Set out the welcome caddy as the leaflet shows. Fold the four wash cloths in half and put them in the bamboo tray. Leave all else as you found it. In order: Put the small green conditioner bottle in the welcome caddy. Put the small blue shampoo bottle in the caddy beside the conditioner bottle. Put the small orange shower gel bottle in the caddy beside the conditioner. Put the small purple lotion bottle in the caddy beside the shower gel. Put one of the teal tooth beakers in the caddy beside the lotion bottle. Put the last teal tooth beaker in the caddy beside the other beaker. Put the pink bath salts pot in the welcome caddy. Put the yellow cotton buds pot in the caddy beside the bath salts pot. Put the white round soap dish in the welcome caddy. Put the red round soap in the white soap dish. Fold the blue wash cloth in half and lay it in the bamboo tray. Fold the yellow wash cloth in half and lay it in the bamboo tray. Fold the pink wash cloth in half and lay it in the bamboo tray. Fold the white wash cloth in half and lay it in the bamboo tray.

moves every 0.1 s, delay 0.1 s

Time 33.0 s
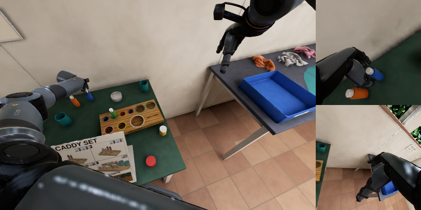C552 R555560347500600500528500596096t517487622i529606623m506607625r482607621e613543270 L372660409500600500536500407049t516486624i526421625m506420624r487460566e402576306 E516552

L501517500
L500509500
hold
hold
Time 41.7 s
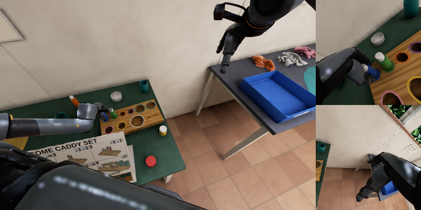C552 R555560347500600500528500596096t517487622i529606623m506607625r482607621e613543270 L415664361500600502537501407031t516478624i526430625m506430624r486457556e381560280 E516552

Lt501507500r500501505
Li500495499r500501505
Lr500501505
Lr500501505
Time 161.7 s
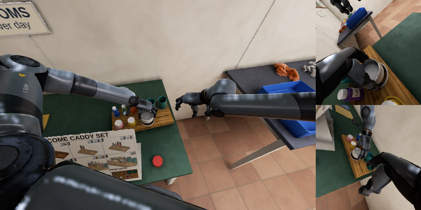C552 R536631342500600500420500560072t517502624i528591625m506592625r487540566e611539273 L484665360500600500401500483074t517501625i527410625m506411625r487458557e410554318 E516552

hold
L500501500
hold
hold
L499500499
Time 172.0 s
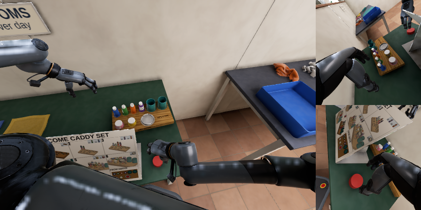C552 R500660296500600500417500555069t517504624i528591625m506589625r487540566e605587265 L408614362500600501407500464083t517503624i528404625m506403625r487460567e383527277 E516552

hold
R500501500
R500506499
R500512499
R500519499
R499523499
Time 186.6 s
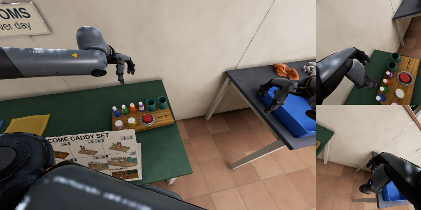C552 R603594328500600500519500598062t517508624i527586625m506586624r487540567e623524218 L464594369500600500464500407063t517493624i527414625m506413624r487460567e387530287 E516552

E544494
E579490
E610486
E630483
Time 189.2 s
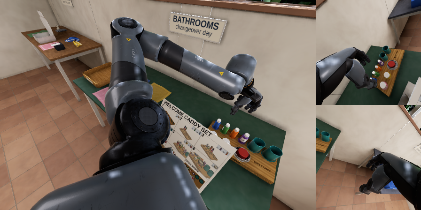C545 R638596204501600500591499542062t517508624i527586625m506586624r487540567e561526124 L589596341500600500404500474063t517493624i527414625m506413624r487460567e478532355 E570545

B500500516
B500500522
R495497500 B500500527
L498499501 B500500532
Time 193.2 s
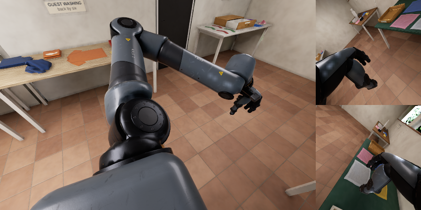C545 R637596205500600500590500543062t517508624i527586625m506586624r487540567e561526123 L588596341500600500404500474063t517493624i527414625m506413624r487460567e477532355 E570545

R500500499 B500500529
L500499499 B500500523
R500500499 B500500517
R500500498500501500500 L501500499 B500500512
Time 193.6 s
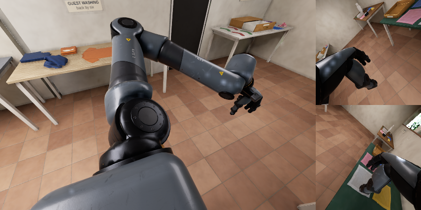C545 R637596204500600500590500543062t517508624i527586625m506586624r487540567e561526123 L588596341500600500404500474063t517493624i527414625m506413624r487460567e477532355 E570545

L501500499 B500500507
R500500499500500500500 B501500502
B505500500
B510500499
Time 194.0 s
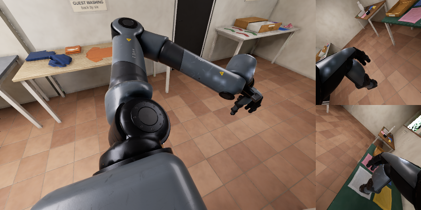C545 R637596204500600500591500542062t517508624i527586625m506586624r487540567e561526123 L589596341500600500404500474063t517493624i527414625m506413624r487460567e478532355 E570545

B515500499
B521500499
L502501501 B526500500
B531500500
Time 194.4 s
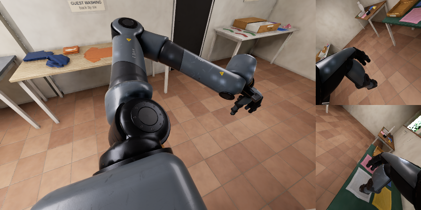C545 R637596204500600500591500542062t517508624i527586625m506586624r487540567e561526123 L589596341500600500404500474063t517493624i527414625m506413624r487460567e478532355 E570545

R501500501 B536500500
B541500500
B545500500
B549500501
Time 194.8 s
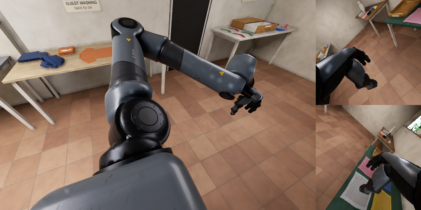C545 R637596204500600500591500542062t517508624i527586625m506586624r487540567e559526123 L589596341500600500404500474063t517493624i527414625m506413624r487460567e475532354 E570545

B553500501
B557500501
B560500500
B563500500
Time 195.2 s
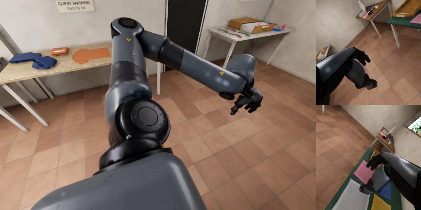C545 R637596204500600500591500542062t517508624i527586625m506586624r487540567e561526123 L588596341500600500404500474063t517493624i527414625m506413624r487460567e477532355 E570545

B565500500
B568500501
B570500501
B572500501
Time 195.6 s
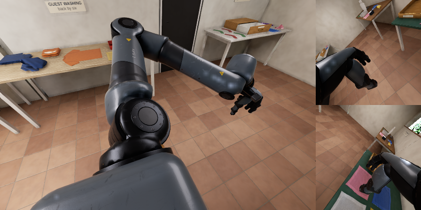C545 R637596204500600500591500542062t517508624i527586625m506586624r487540567e561526123 L588596341500600500404500474063t517493624i527414625m506413624r487460567e477532355 E570545

B573500500
B574500500
B574500500
B574500501
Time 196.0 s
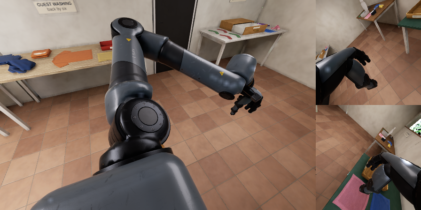C545 R637596204500600500591500542062t517508624i527586625m506586624r487540567e561526123 L588596341500600500404500474063t517493624i527414625m506413624r487460567e477532355 E570545

B574500501
B573500501
R500500500 B572500500
B571500500
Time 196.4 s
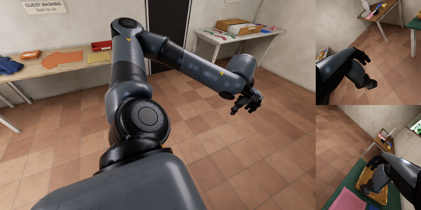C545 R637596204500600500591500542062t517508624i527586625m506586624r487540567e557526122 L588596341500600500404500474063t517493624i527414625m506413624r487460567e473532354 E570545

B568500500
B566500501
B564500501
B561500501
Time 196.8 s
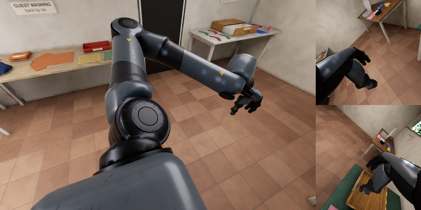C545 R637596204500600500591500542062t517508624i527586625m506586624r487540567e561526123 L588596341500600500404500474063t517493624i527414625m506413624r487460567e477532355 E570545

B557500500
B553500500
B550500500
B546500500
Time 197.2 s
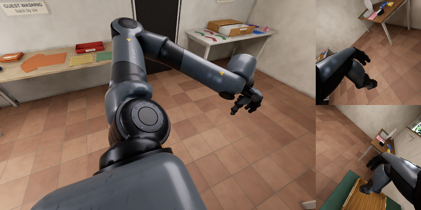C545 R637596204500600500591500542062t517508624i527586625m506586624r487540567e560526123 L588596341500600500404500474063t517493624i527414625m506413624r487460567e477532355 E570545

B542500500
B537500500
B532500500
B527500500
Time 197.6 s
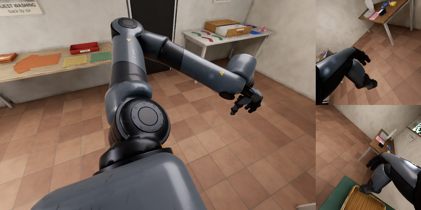C545 R637596204500600500591500542062t517508624i527586625m506586624r487540567e559526123 L588596341500600500404500474063t517493624i527414625m506413624r487460567e475532354 E570545

B521500501
B516500501
B511500500
B506500500
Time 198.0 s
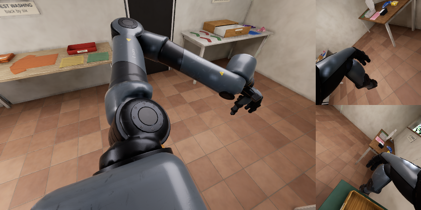C545 R637596204500600500591500542062t517508624i527586625m506586624r487540567e560526123 L588596341500600500404500474063t517493624i527414625m506413624r487460567e477532355 E570545

B502500498
B501500494
B501500486
B502500478
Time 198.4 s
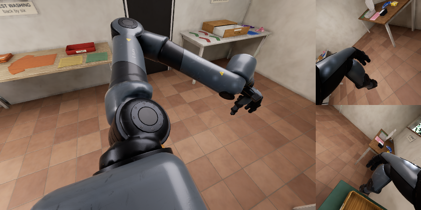C545 R637596204500600500591500542062t517508624i527586625m506586624r487540567e562526124 L588596341500600500404500474063t517493624i527414625m506413624r487460567e477532355 E570545

R501501499 B503500471
L502500499 B503500465
B503500459
B504500453
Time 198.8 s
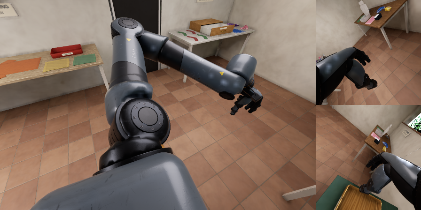C545 R637596204500600500591500542062t517508624i527586625m506586624r487540567e562526124 L588596341500600500404500474063t517493624i527414625m506413624r487460567e475532355 E570545

R499499498 L499499499 B505500447
L500500499 B506500441
B506500437
B506500433
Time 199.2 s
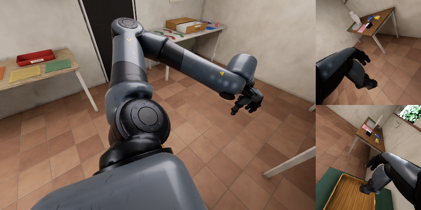C545 R637596204500600500591500542062t517508624i527586625m506586624r487540567e563526125 L589596340500600500404500474063t517493624i527414625m506413624r487460567e474532355 E570545

L501500499 B506500428
B507500423
B507500420
R500500499 B508500418
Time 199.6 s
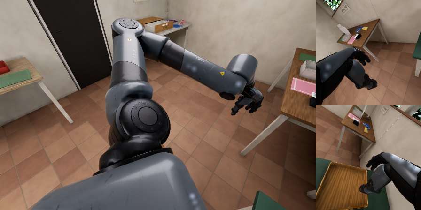C545 R637596204500600500591500542062t517508624i527586625m506586624r487540567e563526125 L589596340500600500404500474063t517493624i527414625m506413624r487460567e474532355 E570545

R500500499 B508499416
B508499414
B508499412
B508499413
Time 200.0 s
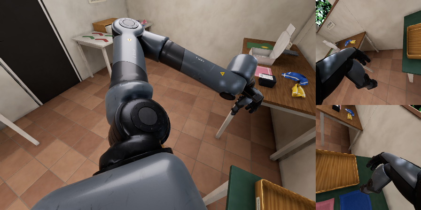C545 R637596203500600500591500542062t517508624i527586625m506586624r487540567e560526123 L589596340500600500404500474063t517493624i527414625m506413624r487460567e477532355 E570545

B508499413
B508499414
B507499416
B507499419
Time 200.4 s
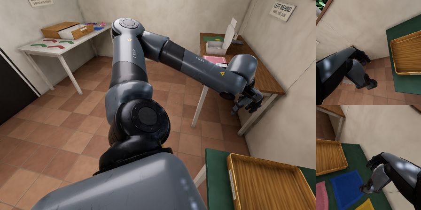C545 R637596203500600500591500542062t517508624i527586625m506586624r487540567e560526123 L589596340500600500404500474063t517493624i527414625m506413624r487460567e477532355 E570545

B507499421
B507499424
B507499428
B506499433
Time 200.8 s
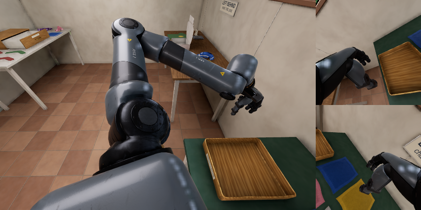C545 R637596204500600500591500542062t517508624i527586625m506586624r487540567e560526123 L589596340500600500404500474063t517493624i527414625m506413624r487460567e478532355 E570545

B506499438
B505500443
R499500501 B505500449
B504500455
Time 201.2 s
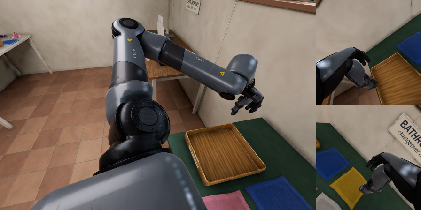C545 R637596204500600500591500542062t517508624i527586625m506586624r487540567e562526124 L589596340500600500404500474063t517493624i527414625m506413624r487460567e475532355 E570545

L499500501 B504500460
R500499501 L499500501 B503500466
B502500473
B501500481
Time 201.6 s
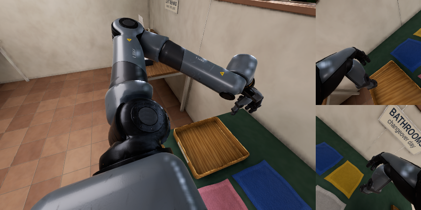C545 R637596204500600500591500542062t517508624i527586625m506586624r487540567e561526124 L589596340500600500404500474063t517493624i527414625m506413624r487460567e476532355 E570545

L498499501 B501500488
R499500501 B501500494
L499500501
R500500501
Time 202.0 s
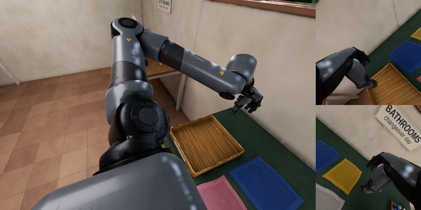C545 R637596204500600500591500542062t517508624i527586625m506586624r487540567e561526123 L588596341500600500404500474063t517493624i527414625m506413624r487460567e477532355 E570545

hold
hold
E499500
E488501
E464503
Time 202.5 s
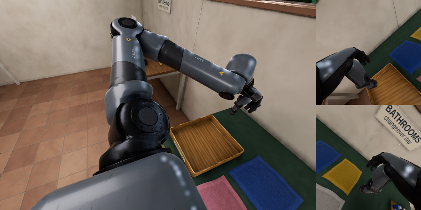C545 R638596206500600500590500543062t517508624i527586625m506586624r487540567e562526124 L587596342500600500404500473063t517493624i527414625m506413624r487460567e476532355 E569545

E431506
E398508
E372510
E357511
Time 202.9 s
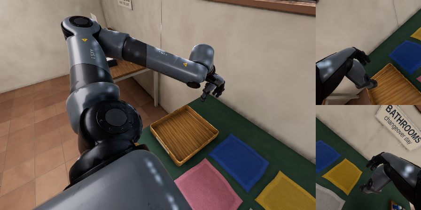C546 R638595257500600500569500573062t517508624i527586625m506586624r487540567e596526154 L542595366500600500420500440063t517493624i527414625m506413624r487460567e433531338 E548547

E353511
E362510
E383509
E414506
